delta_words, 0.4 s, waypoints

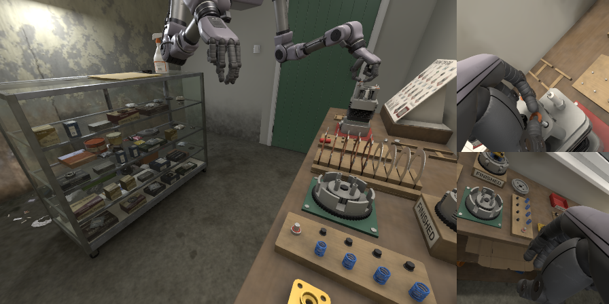R -6 56 533, 0 100 0, 55 0 -83, 24, tips 15 27 124, 22 66 126, 5 66 125, -11 41 66, -27 38 60. L 581 107 868, 1 100 -2, -69 2 72, 3, tips 15 -32 108, 22 -55 110, 5 -45 63, -12 -42 57, -28 -40 51. Base. Camera 1143, 0 46 89, 100 -1 0

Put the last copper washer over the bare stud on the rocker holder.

R right 0 open 1t500499500i500500500m500501499r500500500l500500499 L left 1 down 14 ccw 1 close 3t501494498i500506497m500500500r500500500l500500500
